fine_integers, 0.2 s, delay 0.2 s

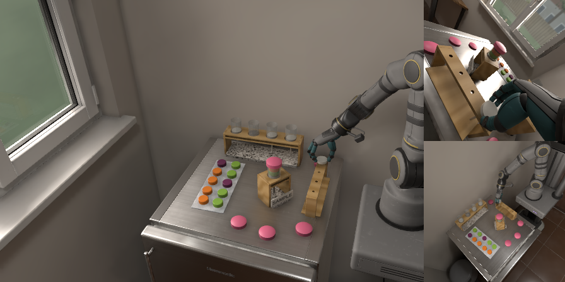R 317 -165 102, 0 0 -100, 96 26 0, 31, tips 13 17 104, 18 60 105, 3 60 105. Base. Camera 177 933 906, 37 -75 -55, -92 -39 -8
31690,-16513,10175,-19054,-24924,-12,3054,1313,1685,10437,1784,5970,10518,303,6028,10490,0,0,0

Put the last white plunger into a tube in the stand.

32623,-17167,19285,-19456,-24654,12,1482,1386,3111,10144,1720,5016,10325,403,5492,10409,2,-24,1
